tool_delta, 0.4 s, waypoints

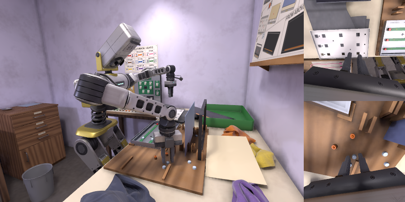R 53 370 565, 0 100 0, 99 0 13, 25. L 144 199 1172, 0 100 0, -61 0 -80, 18. Base. Camera 401, -1 20 98, 100 4 0

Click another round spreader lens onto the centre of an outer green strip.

R500500507 L500500500 B500500500
